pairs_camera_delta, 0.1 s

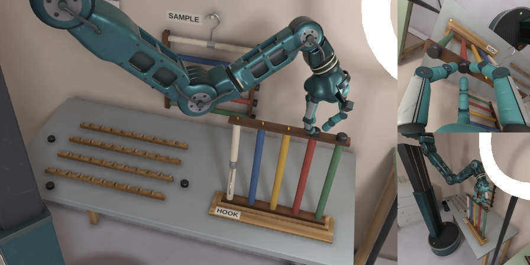R 287 -20 1089, -3 77 64, -97 -18 17, 26, tips 0 -21 152, 18 11 153, -18 10 152. Base. Camera 1759, 2 -76 -64

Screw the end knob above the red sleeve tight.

position x=+1 y=+2 z=+1 rotation rx=+0.7 ry=-9.4 rz=-8.6 grip=+1 thumb thumb_x=+0 thumb_y=+1 thumb_z=+1 index index_x=+0 index_y=+0 index_z=+0 middle middle_x=+0 middle_y=+0 middle_z=+0
